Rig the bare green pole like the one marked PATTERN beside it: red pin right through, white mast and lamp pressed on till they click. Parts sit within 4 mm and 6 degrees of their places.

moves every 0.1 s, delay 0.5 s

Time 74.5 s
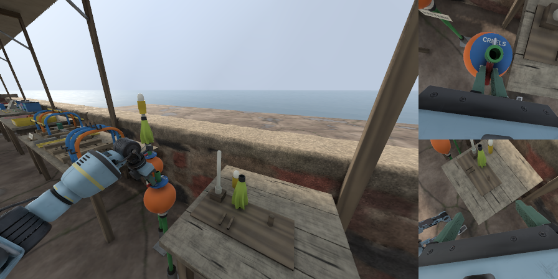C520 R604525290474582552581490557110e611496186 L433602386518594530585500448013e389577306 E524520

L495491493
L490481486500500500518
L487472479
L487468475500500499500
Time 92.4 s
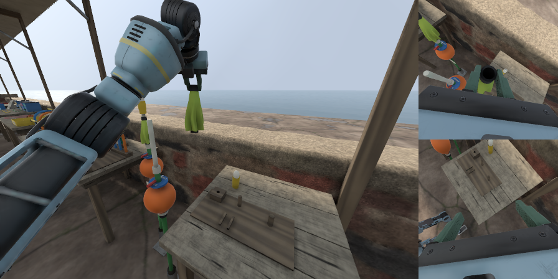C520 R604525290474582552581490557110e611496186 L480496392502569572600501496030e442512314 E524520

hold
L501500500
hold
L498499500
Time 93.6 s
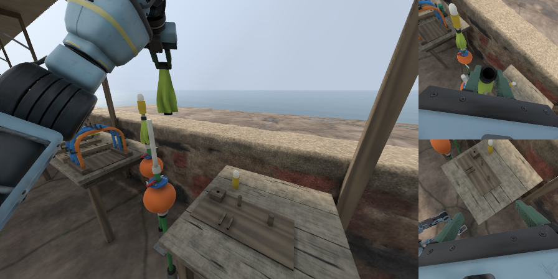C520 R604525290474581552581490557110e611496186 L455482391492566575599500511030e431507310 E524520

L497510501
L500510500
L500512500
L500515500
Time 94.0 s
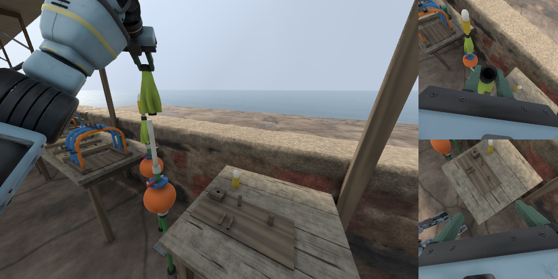C520 R604525290474581552581490557110e611496186 L438484395492566575599500511030e422510311 E524520

L500525500
L500535500
L500544500
L500548500
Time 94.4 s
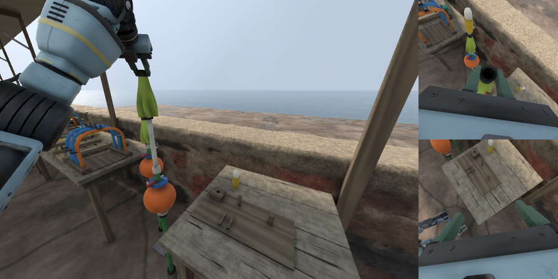C520 R604525290474581552581490557110e611496186 L437489395492565575599500511030e418514313 E524520

L500550500
L500549500
L500549500
L500548500
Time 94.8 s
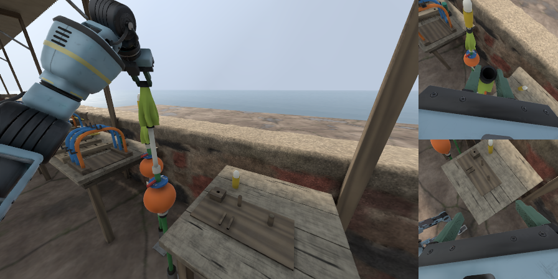C520 R604525290474581552581490557110e611496186 L437501395491565575599500511030e409526316 E524520

L500543500
L500535500
L500524499
L501515499
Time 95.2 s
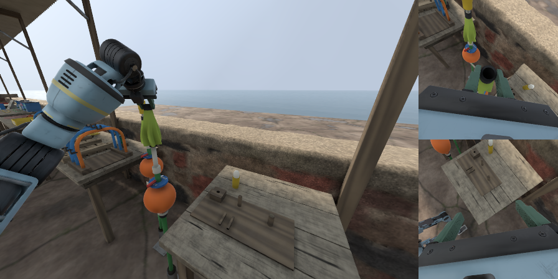C520 R604525290474581552581490557110e611496186 L437523395491565575599500511030e399540315 E524520

L501508500
hold
hold
L500501500499501500525
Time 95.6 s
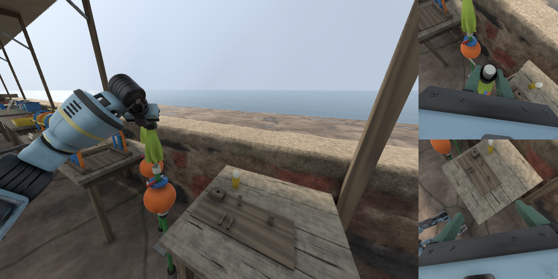C520 R604525290474581552581490557110e611496186 L437540395491565575599500511030e393548313 E524520

hold
L499500501500500500500
hold
L500500500
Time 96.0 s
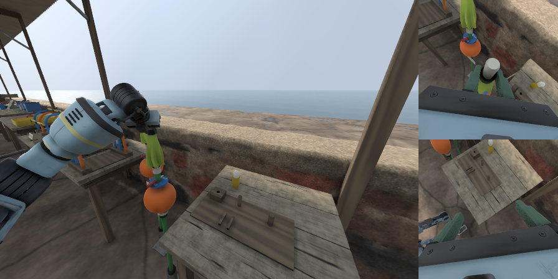C520 R604525290474581552581490557110e611496186 L437543395491565575599500511030e393549313 E524520

hold
hold
hold
E501500
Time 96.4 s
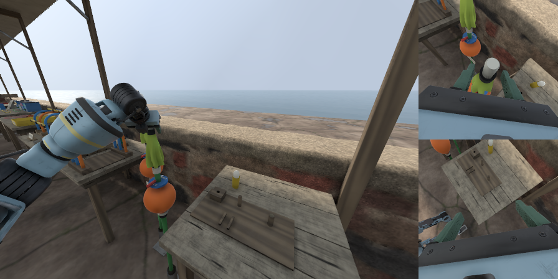C520 R604525290474582552581490557110e611496186 L437543395492566575599501511055e393549313 E524520

E514498
E541495
E574492
E598489
E606488
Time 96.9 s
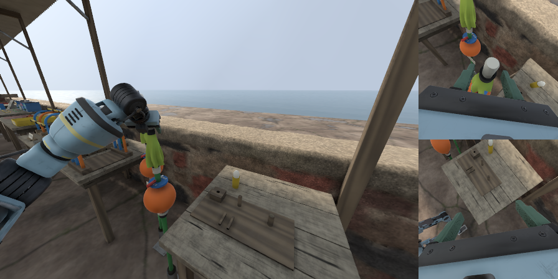C520 R604525290474582552581490557110e611496186 L437543395492566575599501511055e393549313 E524520

E592489
E562492
hold
hold
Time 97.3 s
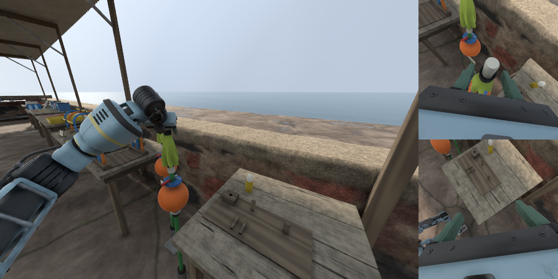C518 R617526261488582557593490535110e597497159 L481544405511566575599501485055e418550337 E539518

hold
hold
hold
hold
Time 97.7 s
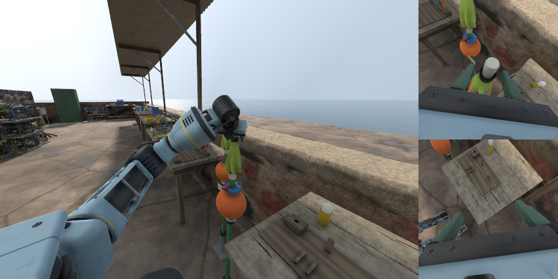C516 R621527223506581558599490505110e571498132 L537545402533566568590501456055e455551356 E557516

L497494493
L493488486
L488483479
L486479474
L486477475
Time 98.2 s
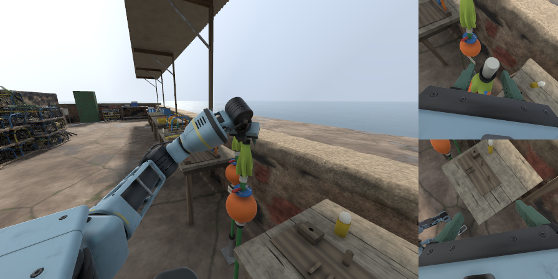C516 R621527220507581557599490502110e569498130 L541545401535566567588501453055e458551357 E558516

L488477478
L493480485
L497485493
L499491498
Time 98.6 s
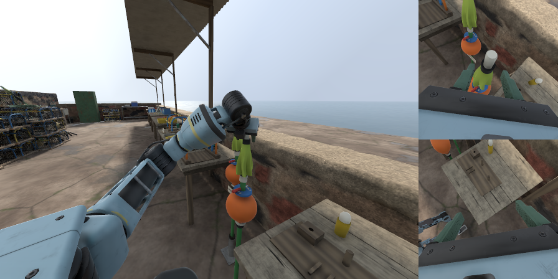C516 R621527220507581557599490502110e569498130 L536537391535566567588500453055e457548357 E558516

hold
hold
hold
hold
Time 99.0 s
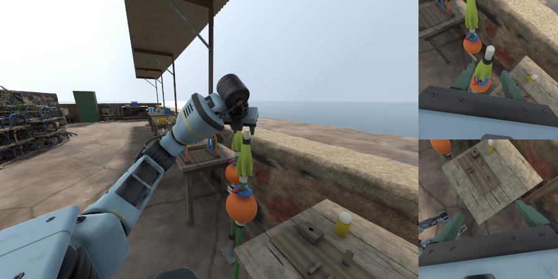C516 R621527220507581557599490502110e569498130 L533529386535566567588501453055e458545357 E558516

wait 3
B502498495
B508493482
L502501500 B516487464
L505501499 B523481449
B526477442
B526477443
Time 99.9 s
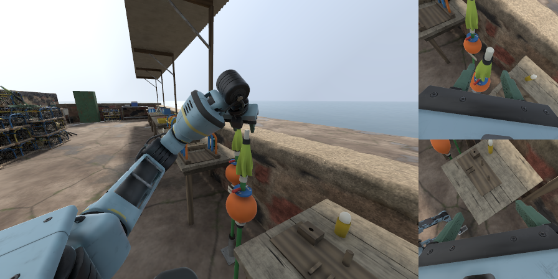C516 R621527220507582557599490502110e569498129 L533528385535566567588500453055e459544357 E558516

B522481451
B515487465
B507494483
hold
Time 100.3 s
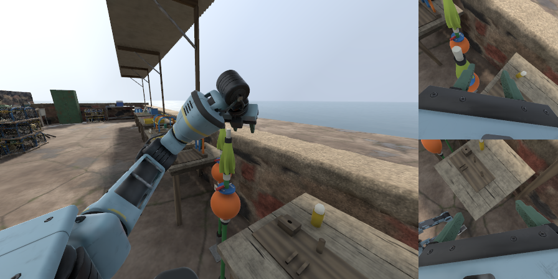C516 R621527220507582557599490502110e569498129 L533529385535566567588501453055e458544356 E558516

hold
hold
hold
hold
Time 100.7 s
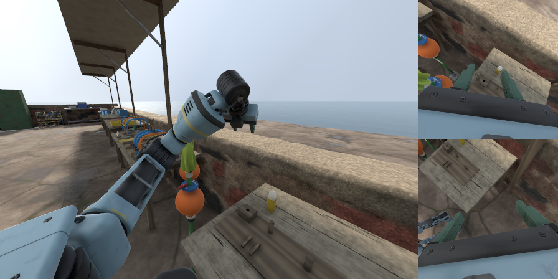C516 R621527220507581558599490502110e568498130 L533529386535566567588501453055e458544357 E558516

hold
hold
L501492501500501500518
L504486502500503500500
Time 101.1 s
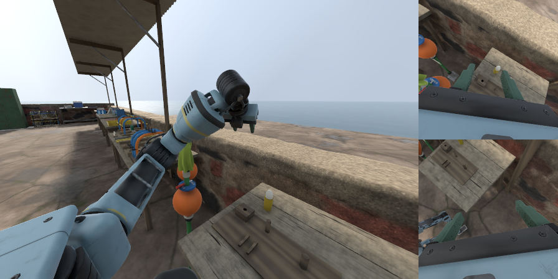C516 R621527220507581557599490502110e569498130 L533529386535566567588500453055e458544357 E558516

L508497505499507500500
L511515508498511501500
L514534511498513501500
L516546512499513500500
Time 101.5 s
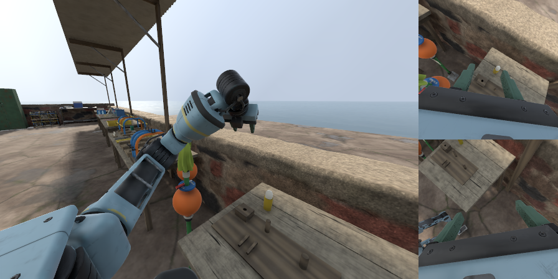C516 R621527220507582557599490502110e569498130 L533528386535566567588501453055e459544357 E558516

L517551511500513499500
L516551510500513499500
L515551510500512499500
L514551509500511499500
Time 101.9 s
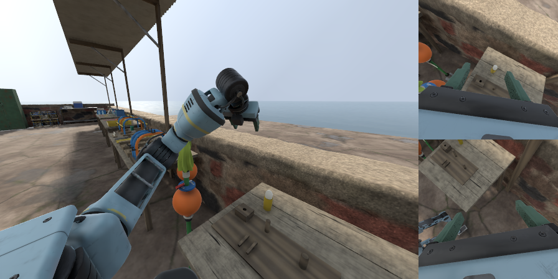C516 R621527220507581558599490502110e569498130 L537530388542567561582500442073e457547357 E558516

L515552509501510499500e487515498
L515551509501510498500e490514498
L515551508501509498500e494515498
L515551508501508498500e499516498
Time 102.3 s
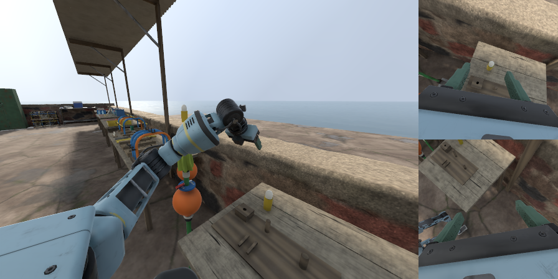C516 R621527220507581558599490502110e569498130 L545555394555567550568500426073e450557357 E558516

L515550508501508498500e505515499
L515551508501507499500
L516551508501506498500
L517549507501506498500
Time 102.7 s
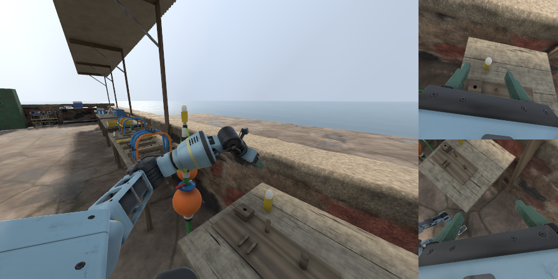C516 R621527220507581557599490502110e569498130 L551575397562565543557499418073e446563357 E558516

L517548507501505499500
L516545507501503499500
L512536505
L509525503
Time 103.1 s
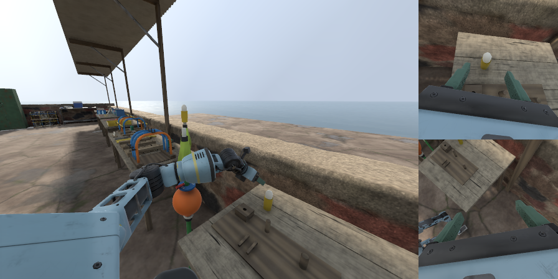C516 R621527220507581558599490502110e569498130 L559600401569563536547499411073e449571356 E558516

L505512502
L501504500500501500500
hold
hold
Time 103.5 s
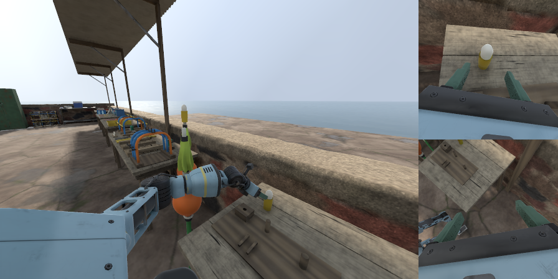C516 R621527220507582557599490502110e569498130 L565618404572562533542500409073e457579354 E558516

hold
hold
hold
hold
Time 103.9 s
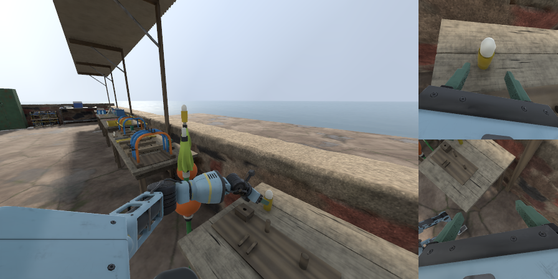C516 R621527220507582557599490502110e569498130 L567622405572561532541500409073e459581353 E558516

L500499500
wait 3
L501500501500496500500
L502501503500492500500
L506504504501491499500
L510506506501491499500
L515511509500494500500
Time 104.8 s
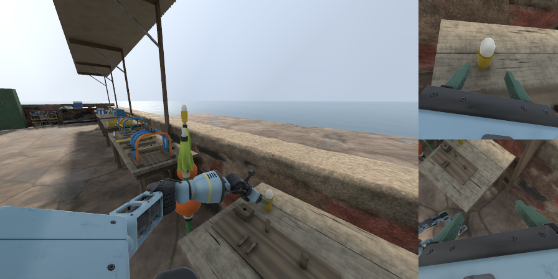C516 R621527220507582557599490502110e569498130 L567622405572561532541500409073e459580353 E558516

L520515513500497500500
L522518514
L521518513501499500500
L516515510
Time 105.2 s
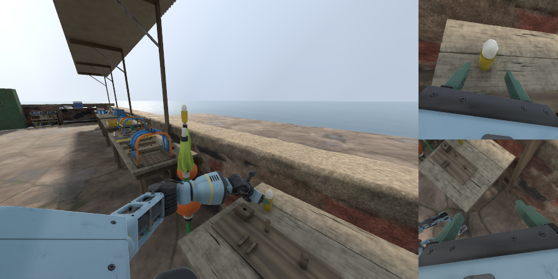C516 R621527220507581557599490502110e569498130 L569624407568561541552500415073e463583352 E558516

L512510508
L510508507500500500500
L509507506
L505505504
